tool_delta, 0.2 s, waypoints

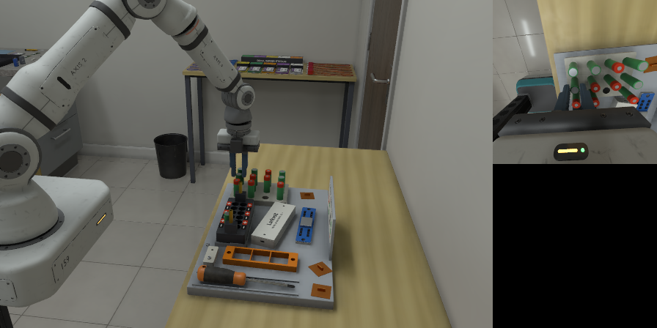R -19 546 1115, 0 100 0, 99 0 -14, 19. Base. Camera 1440, 0 42 91, 100 0 0

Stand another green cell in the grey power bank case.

R500500500500500500495 B500500500
